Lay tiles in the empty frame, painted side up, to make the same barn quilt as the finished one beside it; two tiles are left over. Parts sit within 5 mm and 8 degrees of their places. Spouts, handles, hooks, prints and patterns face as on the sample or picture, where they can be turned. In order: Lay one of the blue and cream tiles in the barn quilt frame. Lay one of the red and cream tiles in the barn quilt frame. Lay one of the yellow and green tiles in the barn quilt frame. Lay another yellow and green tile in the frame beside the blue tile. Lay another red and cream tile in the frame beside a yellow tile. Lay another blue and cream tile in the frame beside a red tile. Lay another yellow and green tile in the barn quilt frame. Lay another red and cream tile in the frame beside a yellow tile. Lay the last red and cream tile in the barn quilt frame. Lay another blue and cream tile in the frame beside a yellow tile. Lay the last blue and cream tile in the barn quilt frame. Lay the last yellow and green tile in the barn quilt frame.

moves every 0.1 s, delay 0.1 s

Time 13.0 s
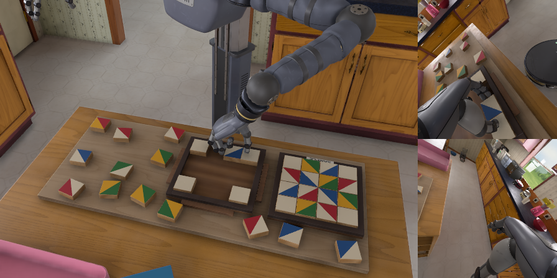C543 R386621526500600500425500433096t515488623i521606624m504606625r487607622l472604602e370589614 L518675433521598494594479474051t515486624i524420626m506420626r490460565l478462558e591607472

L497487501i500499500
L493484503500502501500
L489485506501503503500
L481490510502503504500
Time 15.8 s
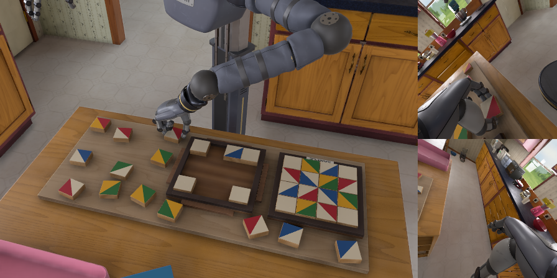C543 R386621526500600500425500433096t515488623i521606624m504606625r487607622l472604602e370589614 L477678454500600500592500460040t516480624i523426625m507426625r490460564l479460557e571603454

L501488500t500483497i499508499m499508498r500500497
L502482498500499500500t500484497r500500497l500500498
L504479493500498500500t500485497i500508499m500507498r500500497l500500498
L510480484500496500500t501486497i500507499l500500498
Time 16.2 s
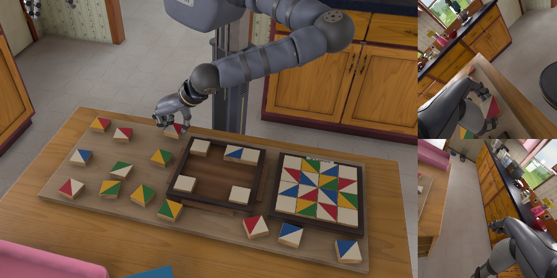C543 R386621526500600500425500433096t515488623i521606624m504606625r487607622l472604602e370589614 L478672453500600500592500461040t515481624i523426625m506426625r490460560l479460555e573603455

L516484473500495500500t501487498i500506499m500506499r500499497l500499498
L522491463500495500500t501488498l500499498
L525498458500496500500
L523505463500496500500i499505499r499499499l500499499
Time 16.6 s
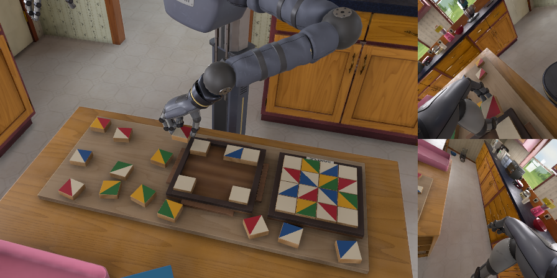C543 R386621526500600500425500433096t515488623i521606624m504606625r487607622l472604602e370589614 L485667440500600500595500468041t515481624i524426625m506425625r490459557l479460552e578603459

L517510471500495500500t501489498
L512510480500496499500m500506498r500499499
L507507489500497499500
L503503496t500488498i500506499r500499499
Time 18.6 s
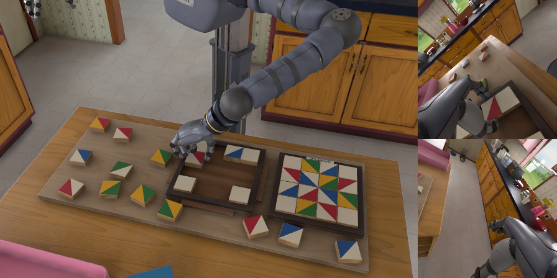C543 R386621526500600500425500433096t515488623i521606624m504606625r487607622l472604602e371589614 L492675428500600500597500474052t515486624i524420625m506420625r490458558l478459553e578603459

L500491500r500501504
L499486498r500500503l500500503
L497484492500502500500r500500502l500500502
L495486483500503500500r500501503
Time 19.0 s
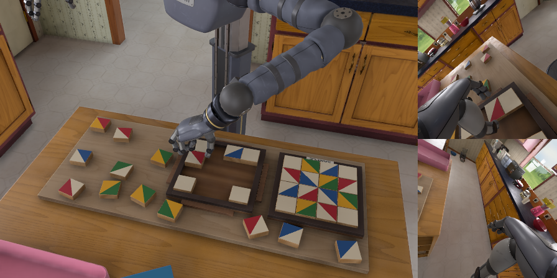C543 R386621526500600500425500433096t515488623i521606624m504606625r487607622l472604602e371589614 L492671427500600500597500474054t515487624i524419625m506419625r490459563l478460558e579603459

L491492471500503500500r500500502
L487497462500503500500r500500501l500500501
L485499454500503500500
L484500451500503500500
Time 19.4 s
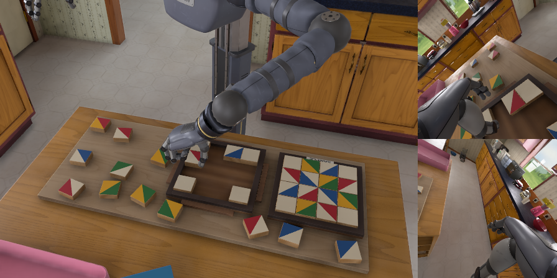C543 R386621526500600500425500433096t515488623i521606624m504606625r487607622l472604602e370589614 L488667413500600500595500469054t515488624i524419625m506419625r490459566l478461559e570603453

L485503454500503500500e453502479
L487506459499503500500e453503482
L489508466499503500500e455506487
L492509474499503500500
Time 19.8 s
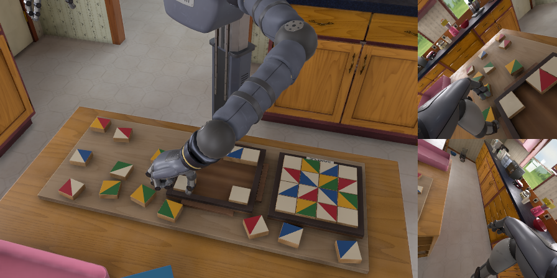C543 R386621526500600500425500433096t515488623i521606624m504606625r487607622l472604602e371590614 L481669394500600501593501464054t515488624i524419625m506419625r490459566l478461560e550604444

L496509484499502500500
L499506491
L499502496500501500500
hold
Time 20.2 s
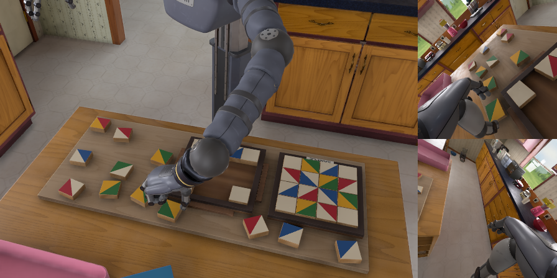C543 R386621526500600500425500433096t515488623i521606624m504606625r487607622l472604602e371589614 L479672387499600500592501462054t515488624i524419625m506419625r490459566l478461560e537607442

L500500500
hold
L501502500
L501509500499499499500
L500513500499498499500t500495500i500505500m500505500
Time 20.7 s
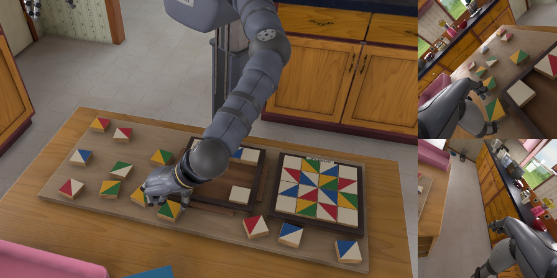C543 R386621526500600500425500433096t515488623i521606624m504606625r487607622l472604602e371589614 L479673387500600500592501461054t515488624i524419625m506419625r490459566l478461560e536608442

L500512500500499500500
L500509500t500495500i500505500m500505500
Lt500496500i500504500m500504500
Lt500501500i500500501m501500500
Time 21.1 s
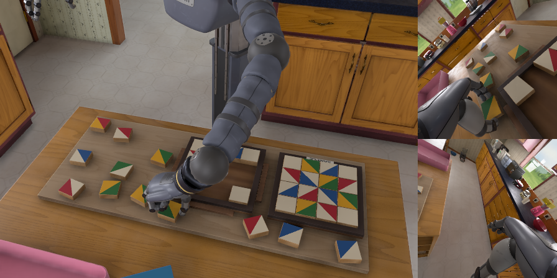C543 R386621526500600500425500433096t515488623i521606624m504606625r487607622l472604602e370589614 L479678387500600500593500462044t515483624i524424625m506424625r490459566l478461560e535610442

Lt501490499i500504500m500504499r500500499l501500499
Lt502477495i499511498m500510497r500500497l501500497
L500498500t502471493i499514497m499513496
L500493500t502477494i499512497m499511496r500500497l501500497
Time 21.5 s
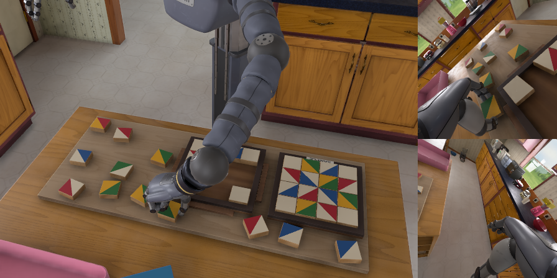C543 R386621526500600500425500433096t515488623i521606624m504606625r487607622l472604602e370589614 L479678387500600500593500462040t515480624i524426626m506425625r490459564l479461558e535610442

L500486500500498500500t502478495i499513497m500512497r500500497
L501480501500494500500t501481496i499511498m500511498l500500498
L502478502500490500500t501483496i499509498m500509498r500500497l500500498
L503481503500486500500t501485497i499508498m499508498l500500498
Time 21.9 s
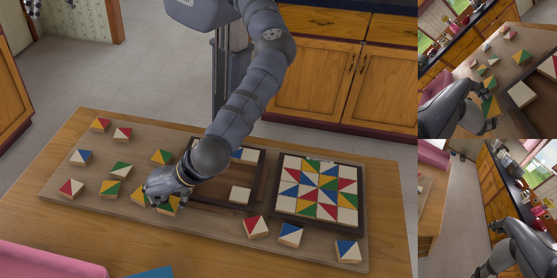C543 R386621526500600500425500433096t515488623i521606624m504606625r487607622l472604602e371589614 L479671387500600500595500468040t515481624i524426625m507426625r490460560l479460555e538607442

L505486504500483500500t501487498i499507499m500507498r500499497l500499498e530487506
L506493505500482501500t501488498l500499498e531489508
L507498506500482501500i499506499
L508499507500482500500m499506499r499499499l500499499
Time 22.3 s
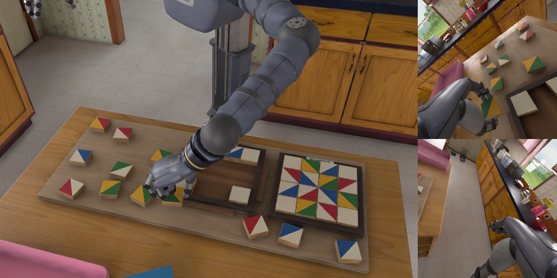C543 R386621526500600500425500433096t515488623i521606624m504606625r487607622l472604602e371589614 L481667389500600500600500493041t515481624i524426625m507426625r491459557l479459552e551602445

L509499507500482500500t501488498l500499499
L508499507500482500500r499499499
L508500507500482500500i500506499r500499499
L508500507500482500500
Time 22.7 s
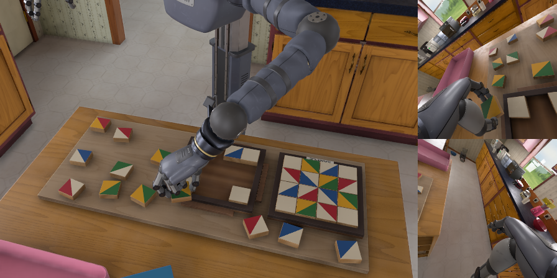C543 R386621526500600500425500433096t515488623i521606624m504606625r487607622l472604602e370589614 L485666392500600500598500521041t515481624i523426625m506426625r490458556l478458551e562601449

L509500507501481500500
L509500507501481500500
L508500507500482500500
L508499507500482500500
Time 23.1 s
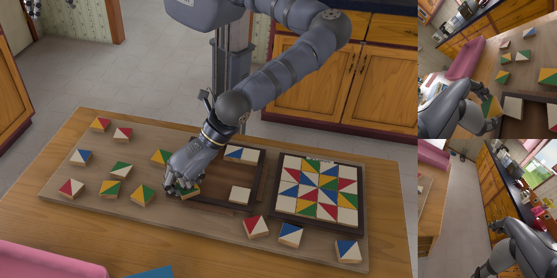C543 R386621526500600500425500433096t515488623i521606624m504606625r487607622l472604602e370589614 L489667395500600500588500548041t515481624i524426625m506426625r490457556l478458551e571601453

L508500507500482500500
L508500507500482500500
L508500507500481500500
L509500507500481500500
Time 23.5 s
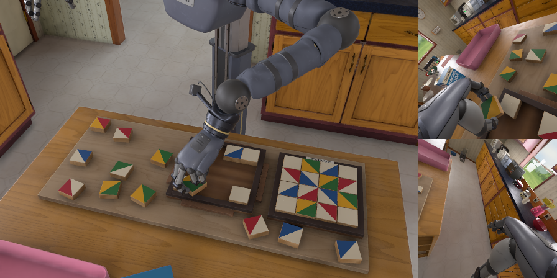C543 R386621526500600500425500433096t515488623i521606624m504606625r487607622l472604602e370589614 L493666398500600500572500570041t515481624i524426625m506426625r490457556l478458551e576602457

L508500506500482500500
L508500506500482500500
L507502506500482500500
L505506504501481500500
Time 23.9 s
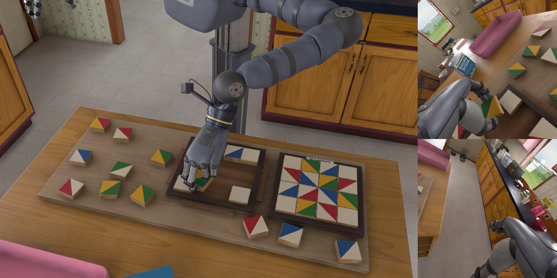C543 R386621526500600500425500433096t515488623i521606624m504606625r487607622l472604602e371589614 L496667401500600499549500587041t515481624i524426625m506426625r490457556l478458551e579603459

L504509503501483500500
L502510503500486500500
L501507502500490500500
Lt500489498
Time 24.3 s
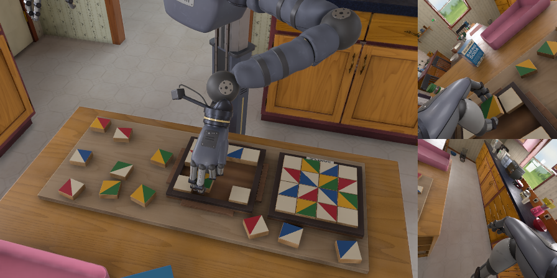C543 R386621526500600500425500433096t515488623i521606624m504606625r487607622l472604602e371589614 L498670402500600500528500596041t515481624i524426625m506426625r490457556l478458551e578603458

hold
hold
L499501499498501498500
L498503499497501497500t500487498m500506498
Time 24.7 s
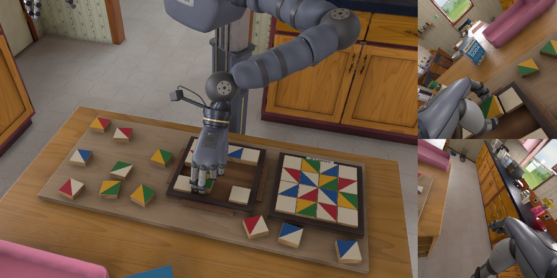C543 R386621526500600500425500433096t515488623i521606624m504606625r487607622l472604602e370589614 L498671402500600500526500597041t515482624i524426625m506426625r490457556l478458551e577603458

L498505500
L499506500500501499500
L500506501
L500506501500500500500t501490499i499505500m500505499
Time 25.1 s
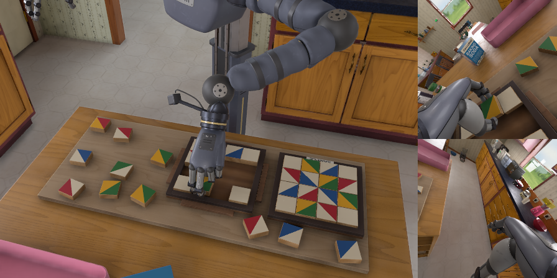C543 R386621526500600500425500433096t515488623i521606624m504606625r487607622l472604602e370589614 L497673402503600498527501596041t515481624i524426625m506426625r490457556l478458551e575603457

L499505499t500497500i500502500m500502500
L498504498t500501500i500499500m500499500
Lt500502500i500498500m500498500
Lt500502500i500496500m500496500
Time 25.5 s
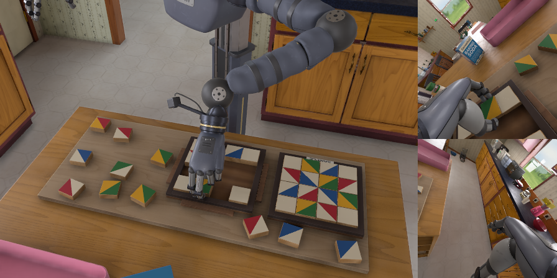C543 R386621526500600500425500433096t515488623i521606624m504606625r487607622l472604602e370589614 L497675402503600498527501596044t515484624i524426626m506426625r490457556l478458551e574603456

Lt500503500i500495500m500495500
Lt500504500i500494500m500495500r500500503l500500503
Li500495500r500501504l500501503
L500499500t500501500i500498500r500502507l501502506
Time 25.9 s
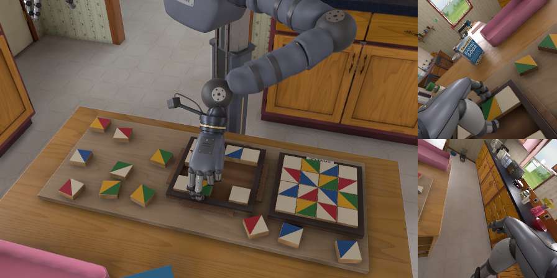C543 R386621526500600500425500433096t515488623i521606624m504606625r487607622l472604602e370589614 L497675402503600498527501596053t515487624i524419626m506420625r490458558l478459553e574603456

L500494500r500501504l500501503
L499487501r500500503l500500503
L496484505500501500500r500500502l500500502
L491484510500503500500r500500502
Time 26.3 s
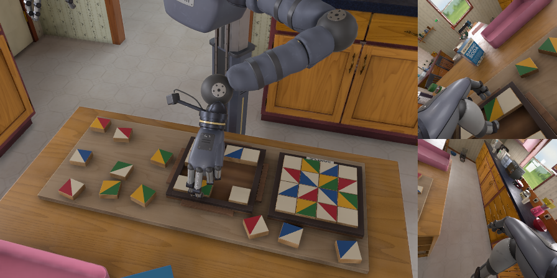C543 R386621526500600500425500433096t515488623i521606624m504606625r487607622l472604602e370589614 L496671402503600498527502596054t515488624i524418626m506419625r490459563l478460557e575603456

L484489517500504501500r500500502
L477495523501504501500l501500501
Re500500501 L471499529501503500500r500501501e485495490
L468500533501503500500l500501501e480494487
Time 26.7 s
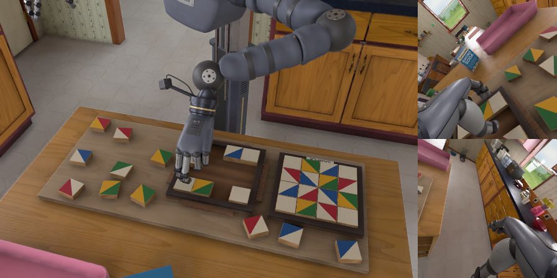C543 R386621526500600500425500433096t515488623i521606624m504606625r487607622l472604602e370589614 L489668411502600498532501595054t515488624i524418626m506419625r490459565l479460559e574602455

L468501533501504501500e479495488
L471504532501504501500e478496488
L476506526501504501500
L482510520501504501500l501500500
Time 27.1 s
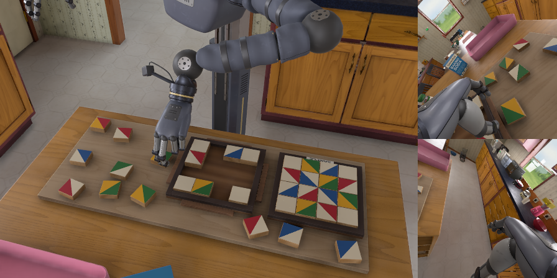C543 R386621526500600500425500433096t515488623i521606624m504606625r487607622l472604602e371589614 L475668425501600499538501593054t515488624i524418626m506419625r490460566l478461560e564600450

L488510513
L492508508501502500500
L496504504
L499501501500501500500
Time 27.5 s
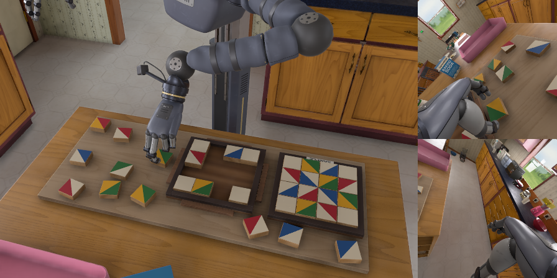C543 R386621526500600500425500433096t515488623i521606624m504606625r487607622l472604602e371589614 L470672430500600500541500591054t515488624i524418626m506419625r490460566l479461560e558600447

hold
hold
L501507500
L501514500t500496500i500504500m500504500
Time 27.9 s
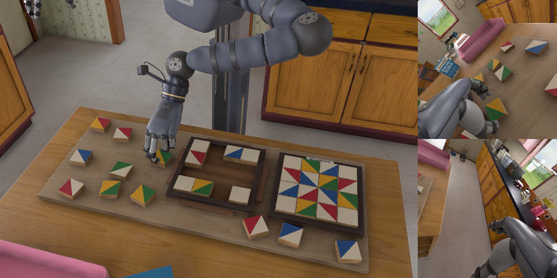C543 R386621526500600500425500433096t515488623i521606624m504606625r487607622l472604602e371589614 L470673430500600500542500591054t515488624i524418626m506419625r490460566l479461560e558601447

L500514500t500495500i500505500m500505500
L500510500t500495500i500505500m500505500
Lt500496500i500505500m500505500
Lt500496500i500504500
